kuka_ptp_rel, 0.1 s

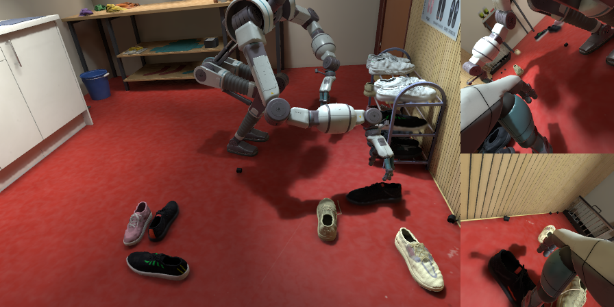R joints 74 29 -40 78 1 -82 80, 856 -327 177, -8 -6 -100, 65 -76 -1, 108, tips 21 -6 153, 30 122 155, 5 122 154. L joints 70 74 -71 123 78 -32 -57, 473 245 248, 11 0 -99, 0 100 0, 108, tips 21 7 153, 30 -123 154, 6 -122 155. Torso joints 49. Base. Camera 884 -1747 1109, -44 74 -51, 89 45 -11

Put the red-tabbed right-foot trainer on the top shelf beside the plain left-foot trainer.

R: PTP_REL {A1 0.59, A2 -1.36, A3 0.55, A4 -2.02, A5 -0.71, A6 -1.56, A7 2.39}
R: GRIP(107.3)
L: PTP_REL {A1 0.00, A2 0.00, A3 0.00, A4 -0.02, A5 0.05, A6 0.00, A7 -0.05}
L: GRIP(108.0)
